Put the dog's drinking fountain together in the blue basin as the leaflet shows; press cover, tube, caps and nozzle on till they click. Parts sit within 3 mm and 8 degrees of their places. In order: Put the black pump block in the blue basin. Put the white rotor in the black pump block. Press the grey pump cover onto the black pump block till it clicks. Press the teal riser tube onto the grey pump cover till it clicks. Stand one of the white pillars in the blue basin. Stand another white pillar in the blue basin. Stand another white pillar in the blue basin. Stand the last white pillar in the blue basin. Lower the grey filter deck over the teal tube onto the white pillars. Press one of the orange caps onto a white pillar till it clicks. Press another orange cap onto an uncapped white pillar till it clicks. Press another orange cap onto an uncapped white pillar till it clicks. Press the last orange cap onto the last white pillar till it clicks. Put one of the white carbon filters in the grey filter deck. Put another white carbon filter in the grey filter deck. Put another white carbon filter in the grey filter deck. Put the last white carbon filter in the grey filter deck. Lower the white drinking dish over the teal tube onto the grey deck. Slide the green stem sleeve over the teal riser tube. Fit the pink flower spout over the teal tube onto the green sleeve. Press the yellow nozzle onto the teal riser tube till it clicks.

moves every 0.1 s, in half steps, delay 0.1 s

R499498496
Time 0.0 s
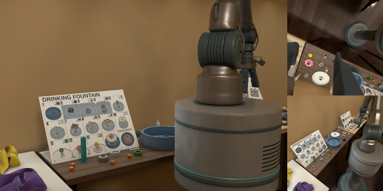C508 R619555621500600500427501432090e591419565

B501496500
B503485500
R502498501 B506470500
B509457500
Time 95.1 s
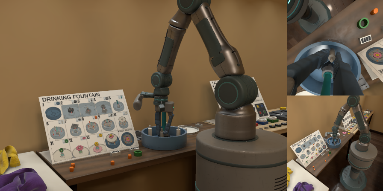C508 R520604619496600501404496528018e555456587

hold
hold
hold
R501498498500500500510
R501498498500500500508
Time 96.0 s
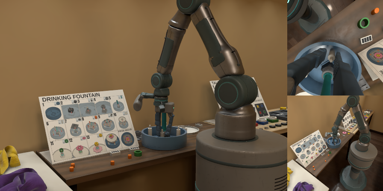C508 R520605619496600501404496528026e554456587

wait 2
R500496500
R498490501
R500472500
R500452500500500500521
R500432500500498500500
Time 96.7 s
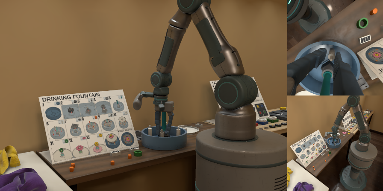C508 R520602619497600501404496528026e556455586

R499418502500496500500
R497406505500490500500
R496404509500486500500
R493412514500480500500
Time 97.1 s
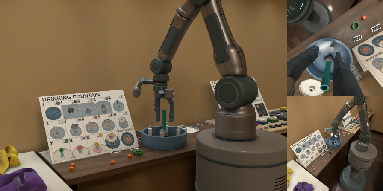C508 R520586620496600501403496524047e566449576

R491428519499472498500
R490448523499466498500
R488466526499464498500
R488484524500464500500
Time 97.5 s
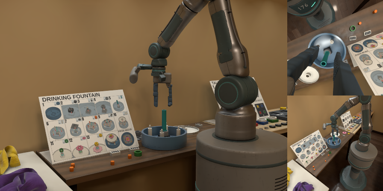C508 R518570624497600501400497505047e572446571

R488496524500464500500
R486506525500464500500
R486512526500462500500
R488518526500462500500
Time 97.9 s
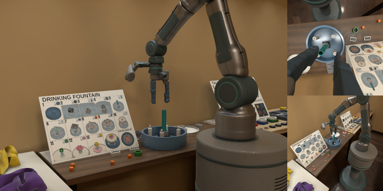C508 R515569629497600500403497478047e569447574

R488518526500464500500
R488520524500464500500
R488520524502464499500
R488520524502464499500
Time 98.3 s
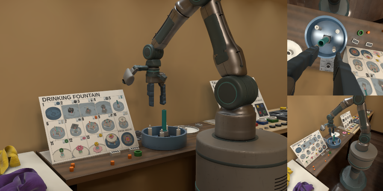C508 R512573635498600499413498451047e564450581

R488518524500464500500
R488520526500462500500
R486520526502462501500
R488520524502464501500
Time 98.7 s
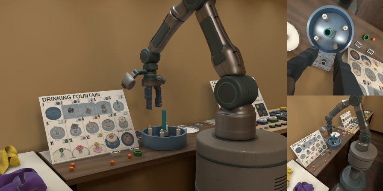C508 R509578641499600499430498429047e559454587

R488518524500464500500
R488520526500464500500
R486520526502464499500
R488520524502464499500
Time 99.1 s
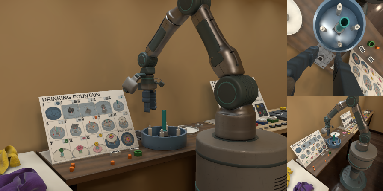C508 R506583647499600499452499412047e555458592

R488518524502462499500
R488520526501462502500
R486520526501464502500
R486520525502464499500
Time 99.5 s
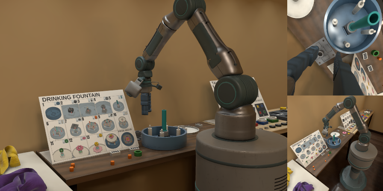C508 R503587652499600499479499402047e551462597

R488520524502464499500
R488522524502464501500
R488524526501464502500
R486526526500464500500
